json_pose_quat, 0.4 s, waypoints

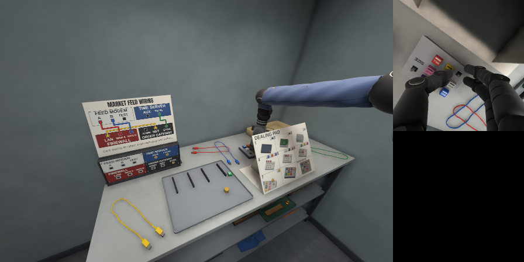R 924 -300 78, -4 3 -100, -87 50 5, 23, tips 0 -24 177, 15 21 178, -15 22 178. Base. Camera 148 6 594, 88 11 -46, 12 -99 0
{"arm": {"position": [0.924, -0.300, 0.078], "rotation": [0.010, 0.501, -0.865, -0.021], "gripper": 0.023, "thumb": [0.000, -0.024, 0.177], "index": [0.015, 0.021, 0.178], "middle": [-0.015, 0.022, 0.178]}, "base": [0.000, 0.000, 0.000]}

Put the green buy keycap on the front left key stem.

{"arm": {"position": [0.924, -0.289, 0.091], "rotation": [0.010, 0.476, -0.879, -0.023], "gripper": 0.026, "thumb": [0.000, -0.026, 0.176], "index": [0.015, 0.024, 0.178], "middle": [-0.015, 0.024, 0.178]}}
